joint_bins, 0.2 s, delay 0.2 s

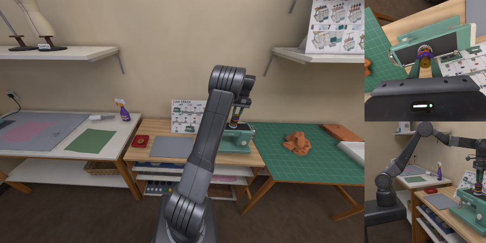R joints 24 47 51 0 82 168, 613 -314 308, 0 0 -100, 20 98 0, 27. Torso joints 482. Base. Camera -82 4 776, 79 5 -62, 7 -100 0

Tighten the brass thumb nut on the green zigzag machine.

128 128 128 128 128 128 97 128 128 128 128
